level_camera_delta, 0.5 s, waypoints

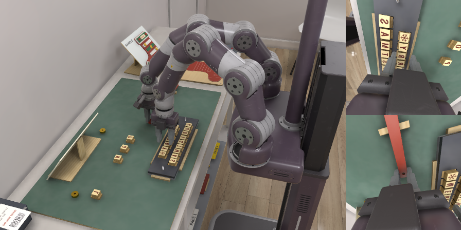R -115 958 1248, 0 100 0, 94 0 -35, 21. L -51 922 1076, -1 100 -3, -94 0 33, 39. Base. Camera 991, -1 60 80, 100 2 0

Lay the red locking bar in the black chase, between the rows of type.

R500477494500500500494 L401494427496544503500 B500500500
